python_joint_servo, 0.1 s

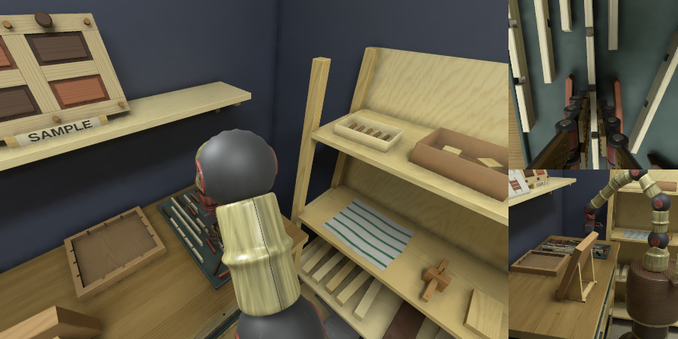R joints 40 3 30 102 0 45 -20, 406 -315 37, -1 0 -100, -35 -94 0, 7. Torso joints 123. Base. Camera 17 111 771, 39 -71 -59, -88 -48 0
arm.servo_j([0.698, 0.057, 0.520, 1.788, -0.003, 0.781, -0.344])
arm.gripper.move(0.007)
torso.move(0.123)
base.move(0.000, 0.000, 0.000)

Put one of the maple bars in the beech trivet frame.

arm.servo_j([0.697, 0.054, 0.516, 1.787, -0.002, 0.789, -0.344])
arm.gripper.move(0.000)
